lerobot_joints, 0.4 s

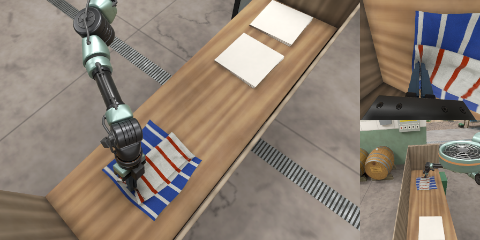R joints 18 76 -88 49 60 -68 -20, 704 47 1011, 37 -11 -92, -76 53 -37, 3. Torso joints 734. Camera 774 235 1681, -41 -9 -91, -11 99 -5
{"j1.pos": 17.5, "j2.pos": 75.9, "j3.pos": -88.2, "j4.pos": 48.9, "j5.pos": 60.0, "j6.pos": -67.5, "j7.pos": -19.9, "grip.pos": 3, "t1.pos": 733.7}

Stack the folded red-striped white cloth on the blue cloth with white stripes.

{"j1.pos": 17.4, "j2.pos": 75.9, "j3.pos": -88.1, "j4.pos": 48.6, "j5.pos": 60.1, "j6.pos": -67.5, "j7.pos": -20.1, "grip.pos": 37, "t1.pos": 733.7}
